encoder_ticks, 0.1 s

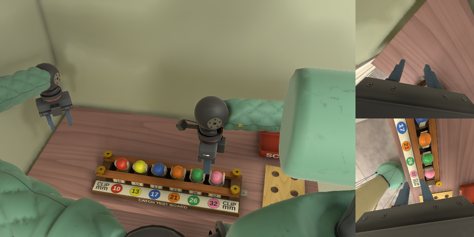R joints 68 20 -79 120 -108 102 20, 554 99 190, 0 0 -100, 97 -26 0, 28. L joints 100 61 -121 83 98 -68 -142, 826 589 140, 0 0 -100, 33 -94 1, 50. Torso joints 811. Base. Camera -149 223 1022, 74 -4 -67, -6 -100 -1
2816,2281,1147,3411,819,3210,2277,28,3187,2742,673,2987,3162,1271,433,50,811,0,0,2048

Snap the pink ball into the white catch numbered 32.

2850,2278,1122,3415,847,3187,2300,50,3186,2740,672,2987,3162,1273,434,50,812,0,0,2048
